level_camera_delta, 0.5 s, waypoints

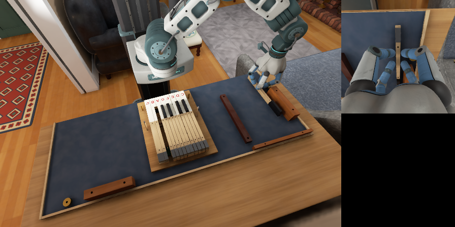R 385 575 540, 0 100 1, 86 0 -50, 28, tips 0 -24 158, 24 0 157, 0 24 157, -24 0 158. Base. Camera 621, -5 83 56, 100 6 0

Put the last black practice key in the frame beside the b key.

R478514495500500500501t500500500i500500500m500501500r500500500 B500500500
